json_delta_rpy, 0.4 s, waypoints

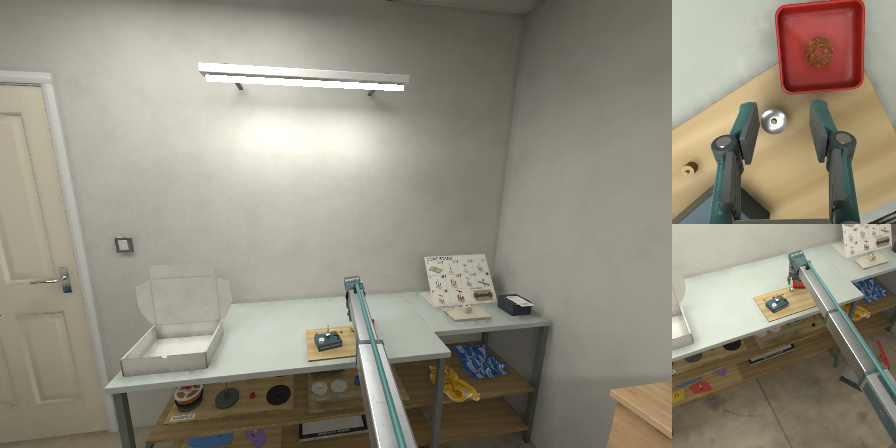R 1124 -291 71, 26 -20 -94, -60 -80 0, 42. Base. Camera 44 143 765, 94 -29 -18, -29 -96 0

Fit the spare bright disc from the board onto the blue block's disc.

{"arm": {"position": {"x": -5.3, "y": 18.8, "z": -31.0}, "rotation": {"roll": 2.1, "pitch": 2.7, "yaw": -1.2}}, "base": {"forward": 0.0, "left": 0.3, "turn_left": 0.0}}
